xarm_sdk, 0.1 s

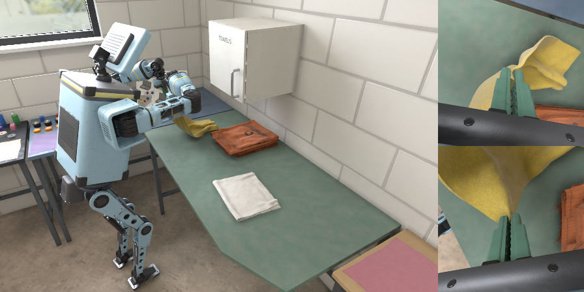R 498 11 240, 14 -4 -99, 97 -22 15, 3. L 543 224 262, 17 -4 -98, 96 -22 17, 4. Base. Camera -405 -1312 950, 58 63 -52, 73 -68 -1
right.set_servo_cartesian([498.4, 11.3, 239.6, 171.5, 0.5, 77.4])
right.set_gripper_position(23)
left.set_servo_cartesian([543.0, 223.8, 262.0, 170.1, 0.3, 77.3])
left.set_gripper_position(30)
base.move(0.0, 0.0, 0.0)

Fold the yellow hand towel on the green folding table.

right.set_servo_cartesian([498.4, 11.2, 258.6, 171.5, 0.4, 77.4])
right.set_gripper_position(0)
left.set_servo_cartesian([541.9, 223.8, 281.0, 169.9, 0.2, 77.3])
left.set_gripper_position(17)
